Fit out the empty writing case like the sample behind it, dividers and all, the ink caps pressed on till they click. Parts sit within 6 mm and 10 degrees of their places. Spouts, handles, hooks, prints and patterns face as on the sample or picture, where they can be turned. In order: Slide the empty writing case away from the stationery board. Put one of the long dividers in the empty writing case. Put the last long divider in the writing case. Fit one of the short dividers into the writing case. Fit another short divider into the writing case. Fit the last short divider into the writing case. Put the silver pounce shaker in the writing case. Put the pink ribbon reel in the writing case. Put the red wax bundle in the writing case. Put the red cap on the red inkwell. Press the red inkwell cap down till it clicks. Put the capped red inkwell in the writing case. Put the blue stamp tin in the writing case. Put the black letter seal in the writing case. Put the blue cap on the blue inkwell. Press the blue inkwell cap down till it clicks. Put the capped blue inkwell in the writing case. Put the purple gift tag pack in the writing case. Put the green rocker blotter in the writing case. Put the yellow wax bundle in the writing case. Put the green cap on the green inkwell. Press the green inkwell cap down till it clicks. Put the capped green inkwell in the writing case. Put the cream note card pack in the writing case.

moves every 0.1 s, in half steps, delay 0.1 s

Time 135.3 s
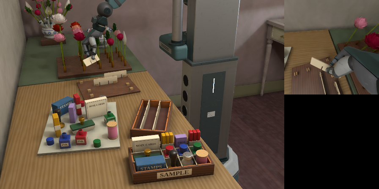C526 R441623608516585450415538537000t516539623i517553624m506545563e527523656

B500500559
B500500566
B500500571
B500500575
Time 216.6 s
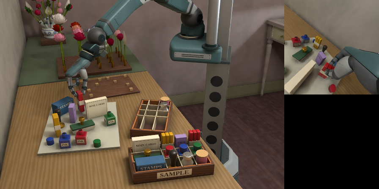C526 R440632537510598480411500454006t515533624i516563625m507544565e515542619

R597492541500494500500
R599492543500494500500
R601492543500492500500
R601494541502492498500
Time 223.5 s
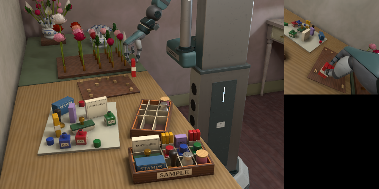C526 R491622591504597478401500484007t516533625i516563625m507545562e571506633

B431500499
B429500499
Rt500510497i501491498 B428500498
B429500498
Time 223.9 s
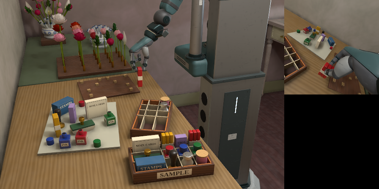C526 R499622562504598478401500484007t516533625i516563625m507545562e579506604

B430500499
B431500499
B434500499
B438500499
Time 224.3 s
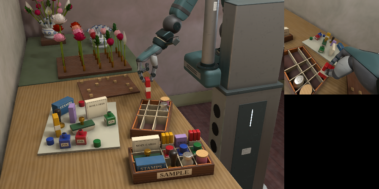C526 R507622534504598478401500484006t516533624i515563625m507545562e587506575

B443500499
B448500499
B455500499
B461500499
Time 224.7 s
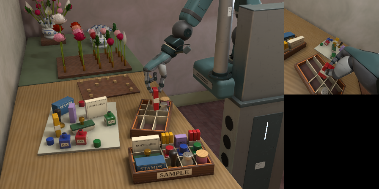C526 R513622511504598478401500485006t516533624i515563625m507545562e592506553

B468500500
B476500500
B484500500
B493500500
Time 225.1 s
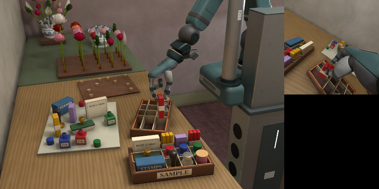C526 R516622499503598478401500485006t516533624i515563625m507545562e595506543

hold
hold
R492500523500506500500
R485500546502510500500
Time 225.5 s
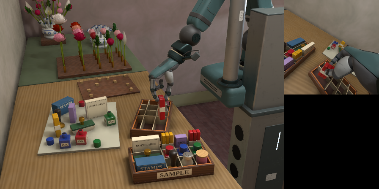C526 R516622499503597478401500485006t516533624i515563625m507545562e595506543

R477498569504516501500
R473498583504518499500
R470498591504520499500
R468498594504522501500
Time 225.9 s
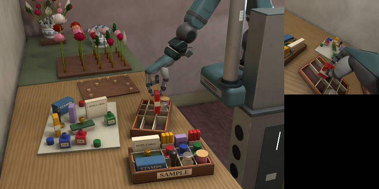C526 R511622513501598480400501497006t516533624i515563625m507545562e596506546

R467500596504522501500
R470500595504520499500
R473500583504518499500
R477502571504514499500
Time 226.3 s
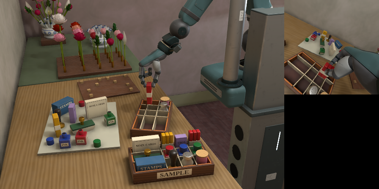C526 R505622532499598482401501512006t516533624i515563625m507545562e593506548

R485512548502510500500
R492518527
R498514514
R499506506502500500500
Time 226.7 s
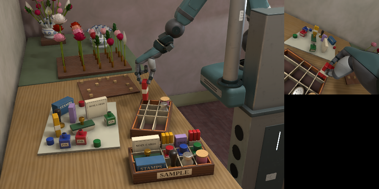C526 R502625540498599483402501519006t516533624i515563625m507545562e590507549

hold
hold
hold
R502502500502498502500
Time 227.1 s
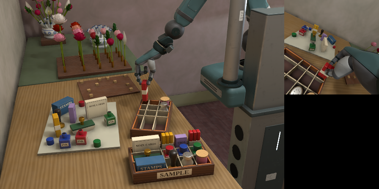C526 R502626541498599484402501518006t516533624i515563625m507545562e589507550

R502506500
R502510498
R502512498
R502512500
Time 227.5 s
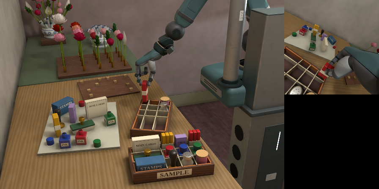C526 R502627540497599484402500517006t516533624i515563625m507545562e588507549

R500510500
R500510500
R500512500
R502512500
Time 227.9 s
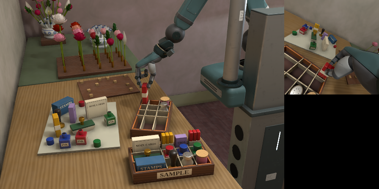C526 R502630540497599484402500517006t516533624i515563625m507545562e586508549

R502510502
R502510502
R500510502
R500512502502498500500
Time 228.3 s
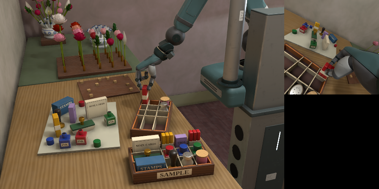C526 R503632541497599484402500517006t516533624i515563625m507545562e584509549

R500512502
R502510502500500500500
R500510502
R500510502
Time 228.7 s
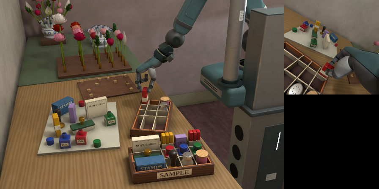C526 R502635541498599485401500517006t516533624i515563625m507545562e581510549

R500510502
R502512500
R502508500
hold
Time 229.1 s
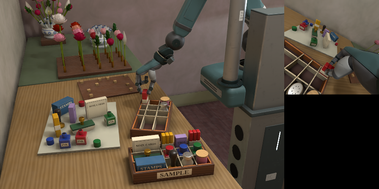C526 R503637541498599485401500517006t516533624i515563625m507545562e579511549

hold
Rt500506498i501493498
Rt500502500i500498500
Rt500499500i500501500
Rt500497500i500503500
hold
Ri500502500
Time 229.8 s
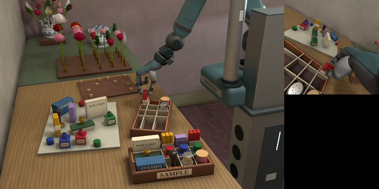C526 R503637541497599485401500517010t515531625i515565625m507545562e579511549

R500494500t500493500i500506500m500499502
R498470502t500491500i500506500m500499507
R490448502500502500500i500505500m499499508
R456458510498504500500t500496500m499499507
